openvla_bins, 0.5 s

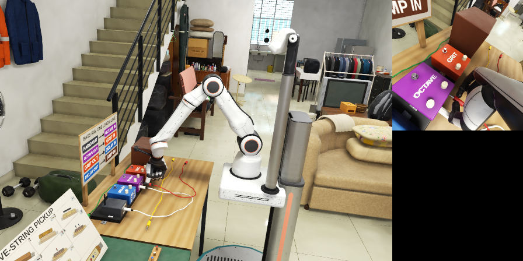R -272 312 1730, -23 97 2, 3 -2 100, 5, tips 27 47 154, 26 83 157, 9 64 89, -15 61 79, -32 59 72. Base. Camera 910, 6 -94 -33

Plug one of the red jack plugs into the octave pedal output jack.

147 131 125 128 128 128 0 126 134 129 129 122 128 127 126 142 129 125 140 129 125 138 128 128 128
